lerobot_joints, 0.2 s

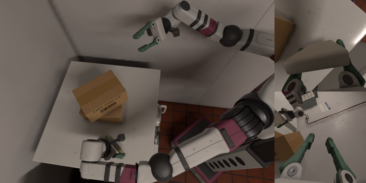R joints 91 -13 35 100 -61 61, 503 289 1223, -18 98 12, 57 0 82, 36. L joints 11 79 39 -92 100 -131, 315 585 914, 3 -29 -96, -100 -9 0, 91. Torso joints 724. Camera 141 561 1700, 38 -26 -89, -60 -80 -3
{"right_j1.pos": 91.0, "right_j2.pos": -12.7, "right_j3.pos": 35.4, "right_j4.pos": 100.3, "right_j5.pos": -61.3, "right_j6.pos": 60.7, "right_grip.pos": 36, "left_j1.pos": 11.2, "left_j2.pos": 79.2, "left_j3.pos": 38.6, "left_j4.pos": -92.3, "left_j5.pos": 99.6, "left_j6.pos": -131.0, "left_grip.pos": 91, "t1.pos": 723.6}

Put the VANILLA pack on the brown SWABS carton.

{"right_j1.pos": 90.5, "right_j2.pos": -12.7, "right_j3.pos": 36.5, "right_j4.pos": 99.7, "right_j5.pos": -61.3, "right_j6.pos": 61.4, "right_grip.pos": 36, "left_j1.pos": 10.9, "left_j2.pos": 82.0, "left_j3.pos": 41.4, "left_j4.pos": -91.9, "left_j5.pos": 97.4, "left_j6.pos": -130.8, "left_grip.pos": 84, "t1.pos": 723.7}
